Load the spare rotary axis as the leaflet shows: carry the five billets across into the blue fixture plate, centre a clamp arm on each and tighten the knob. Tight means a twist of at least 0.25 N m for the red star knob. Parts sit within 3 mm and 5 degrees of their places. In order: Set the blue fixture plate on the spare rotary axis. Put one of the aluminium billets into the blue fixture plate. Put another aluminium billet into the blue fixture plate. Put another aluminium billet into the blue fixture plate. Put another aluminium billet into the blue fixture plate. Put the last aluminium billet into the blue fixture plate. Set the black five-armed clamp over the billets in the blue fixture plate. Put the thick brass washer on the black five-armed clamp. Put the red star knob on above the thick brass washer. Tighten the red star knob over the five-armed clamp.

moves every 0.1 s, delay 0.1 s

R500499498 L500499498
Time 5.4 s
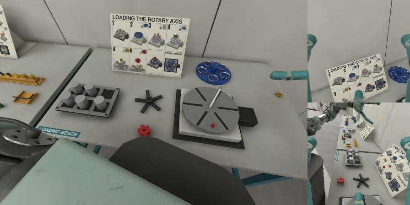C553 R566530304406507532533533589142t500418647i571541647m429541647e625588253 L460507364550507587580457458142t500582647i571459647m429459647e371536295 E525553

B500499502
B499497508
B497493516
B495490524
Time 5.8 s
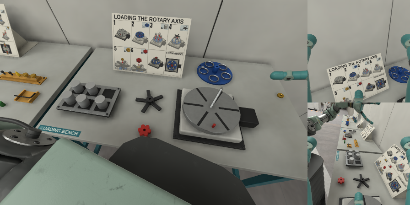C553 R566530304406507532533533589142t500418647i571541647m429541647e625588252 L460507364550507587580457458142t500582647i571459647m429459647e372536295 E525553

B494487531
B493483539
B492480546
B491477553
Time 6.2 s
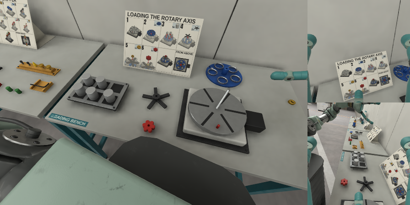C553 R566530303406507532533533589142t500418647i571541647m429541647e625588253 L460507364550507586580457458142t500582647i571459647m429459647e372536294 E525553

R501499499 B491475558
B490472564
B489470569
B488468574
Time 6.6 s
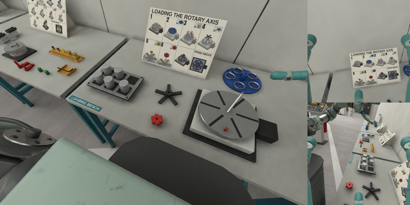C553 R566530304406507532533533589142t500418647i571541647m429541647e625588251 L460507364550507586580457458142t500582647i571459647m429459647e372536299 E525553

B488467577
B487466580
B487464582
B487463584
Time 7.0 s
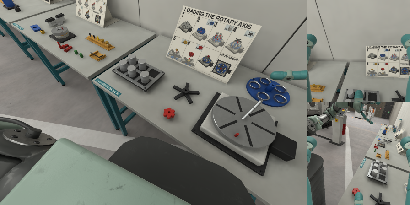C553 R566530304406507532532533589142t500418647i571541647m429541647e625588251 L460507364550507586580457458142t500582647i571459647m429459647e372536300 E525553

B487463585
B487464584
B487464583
B488465581
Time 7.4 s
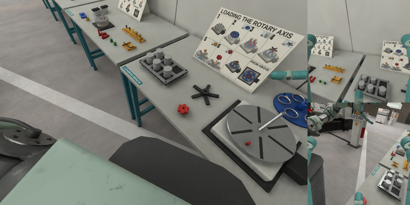C553 R566530304406507532532533589142t500418647i571541647m429541647e625588253 L460507364550507586580457458142t500582647i571459647m429459647e371536295 E525553

B488466579
B488467576
B488469572
B489471567
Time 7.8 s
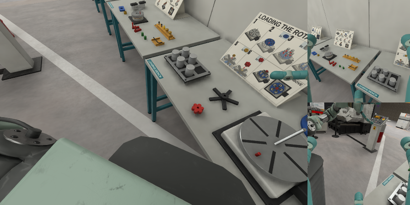C553 R566530304406507532532533589142t500418647i571541647m429541647e625588251 L460507364550507586580457458142t500582647i571459647m429459647e372536299 E525553

B490474561
B491476556
B492479550
B493481543
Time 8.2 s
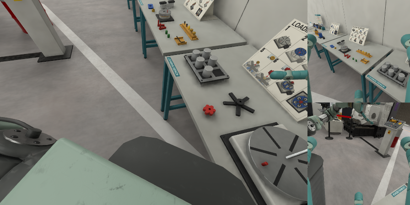C553 R566530304406507532532533589142t500418647i571541647m429541647e625588254 L460507364550507586580458458142t500582647i571459647m429459647e371536295 E525553

B494485535
B495488528
B496491521
B498495513
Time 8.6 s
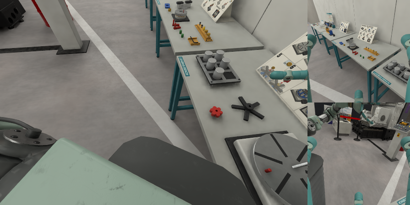C553 R566530304406507532532533589142t500418647i571541647m429541647e625588254 L460507364550507587580458458142t500582647i571459647m429459647e371536295 E525553

hold
hold
hold
hold
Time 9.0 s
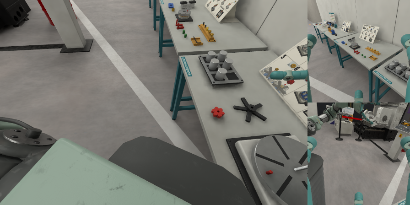C553 R566530304406507532532533589142t500418647i571541647m429541647e625588253 L460507364550507587580457458142t500582647i571459647m429459647e371536294 E525553

hold
hold
hold
hold
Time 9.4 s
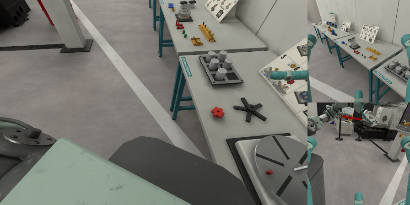C553 R566530304406507532533533589142t500418647i571541647m429541647e625588253 L460507364550507587580457458142t500582647i571459647m429459647e371536295 E525553

hold
E492499
E470497
E439494
E406491
E378488
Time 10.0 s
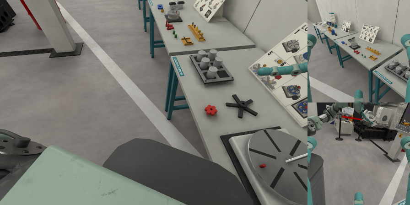C552 R555530312402507517519533593142t500418647i571541647m429541647e620588271 L440507356536507593585457470142t500582647i571459647m429459647e363536274 E516552

E359486
E350485
E353485
E368487
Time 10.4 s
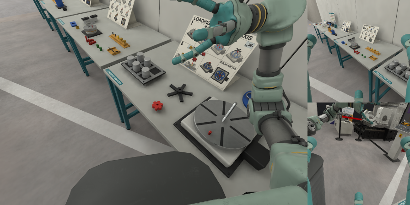C550 R508531327406507467471533590142t500418647i571541647m429541647e585589324 L387508309486507599589457516142t500582647i571459647m429459647e360537200 E487549

E393489
E426493
hold
hold
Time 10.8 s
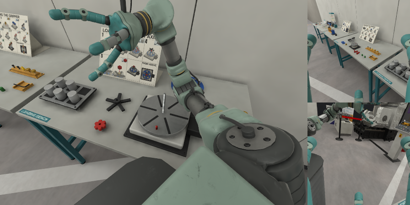C546 R458532317435507424430533563142t500418647i571541647m429541647e526590353 L362509240438507578569457559142t500582647i571459647m429459647e394538132 E456546

hold
hold
hold
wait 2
R504508510499501492500t500507500i494496500m506496500
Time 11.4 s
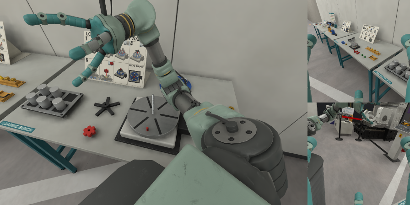C546 R455532315438507422427533560142t500418647i571541647m429541647e522590354 L362509235435507576567457561142t500582647i571459647m429459647e398538128 E454546

R507519522497502482500t500512500i490494500m510494500
R511531538495505470500t500511500i490495500m510495500
R515540548494507462500t500509499i491495499m509495499
R519545555494510457500t500506500i491495500m509495500
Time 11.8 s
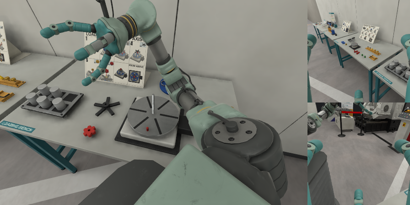C546 R456540324439519423440551561123t500430647i560535647m440535647e533585357 L362509235435507576567457561142t500582647i571459647m429459647e398538128 E454546

R522547557494512456500t500505500i491494500m509494500
R525547556495515458500t500506500i490494500m510494500
R528546556496517460500t500507500i490494500m510494500
R531545555497520461500t500508500i490495500m510495500
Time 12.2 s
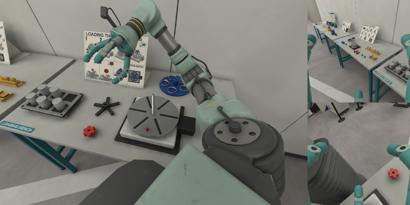C546 R462556341444542429477575562104t500437647i550529647m450529647e543577359 L362509235435507576567458561142t500582647i571459647m429459647e398538128 E454546

R534543555498521462500t500508500i490494500m510494500
R536542554499523464500t500508500i490494500m510494500
R539541553499524466500t500508500i490494500m510494500
R541540552500525468500t500508500i490495500m510494500
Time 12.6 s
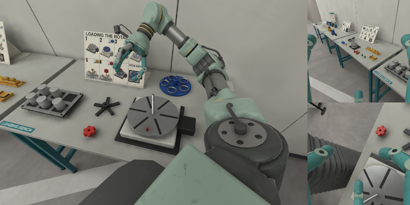C546 R474572362452564440528576558079t500447647i539522647m461522647e553567360 L362509235435507576567457561142t500582647i571459647m429459647e398538128 E454546

R542539552502526469500t500511500i495498500m505497500e507487500
R544537551503528470500t500512500i496498500m504498500
R546536550504529471500t500512500
R548534550505530473500t500506499i489493497m511494497
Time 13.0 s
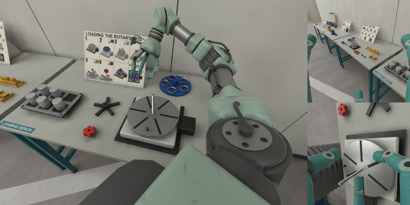C546 R488587381463581454571557542058t500459647i530518647m470517647e557561360 L362509235435507576567458561142t500582647i571459647m429459647e398538128 E454546

R550533549506531474500t500503500i499499500m501500500
R551531549508533476500t500502500
R552530548509534477500
R554527547511535479500t500501500m498501500
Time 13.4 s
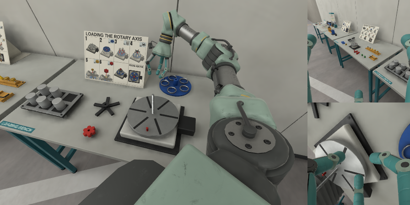C546 R508601402478594473597525508048t500467647i527516647m473516647e559559359 L362509235435507576567458561142t500582647i571459647m429459647e398538128 E454546

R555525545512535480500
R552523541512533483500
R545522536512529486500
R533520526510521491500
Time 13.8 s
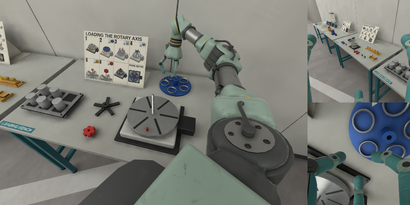C546 R525610416492599489596505473049t500467647i528516647m472517646e560560359 L362509235435507576567458561142t500582647i571459647m429459647e398538128 E454546

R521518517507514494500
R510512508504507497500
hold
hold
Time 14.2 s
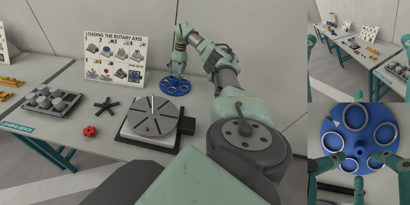C546 R535617424500600499589500454049t500467647i528516647m472517646e560562359 L362509235435507576567458561142t500582647i571459647m429459647e397538128 E454546

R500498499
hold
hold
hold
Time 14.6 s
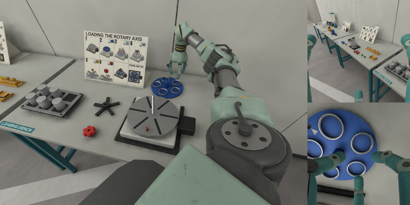C546 R535617425500600500588500453049t500467647i528516647m472517646e560562359 L362509235435507576567458561142t500582647i571459647m429459647e398538128 E454546

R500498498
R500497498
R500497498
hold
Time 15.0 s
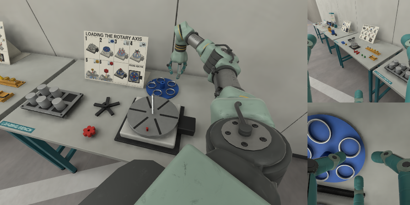C546 R535617424500600500588500453049t500467647i528516647m472517646e560562359 L362509235435507576567458561142t500582647i571459647m429459647e398538128 E454546

hold
hold
R487498494
R473498490
R458498485
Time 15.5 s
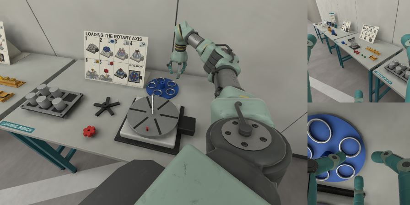C546 R534617424500600500588500453049t500467647i528516647m472517646e560562359 L362509235435507576567458561142t500582647i571459647m429459647e397538128 E454546

R453498484
R456498484
R465498487
R479498492
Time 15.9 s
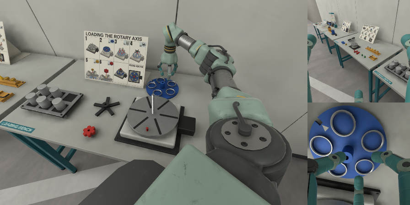C546 R519617419500600500588500453049t500467647i528516647m472517646e556564360 L362509235435507576567458561142t500582647i571459647m429459647e398538128 E454546

hold
hold
hold
hold
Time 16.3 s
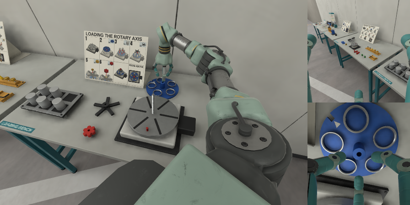C546 R513617417500600500588500453049t500467647i528516647m472517646e554564360 L362509235435507576567458561142t500582647i571459647m429459647e398538128 E454546

R500509499t500504500i496498500m503498500
R501519499t500505500i495497500m504498500
R501526498t500505500m504498500
R501526499t500505500i495497500m504498500
R501524499t500505500i495497500m504497500
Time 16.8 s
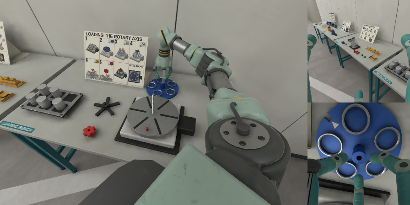C546 R513622417500600500588500453041t500472647i524514647m475515646e554567360 L362509235435507576567458561142t500582647i571459647m429459647e398538128 E454546

R501521499t500505500i495497500m504497500
R501514499t500505500i495497500m504497500
R500506499t500505500i495497500m504498500
Rt500501500i499500499m504498500
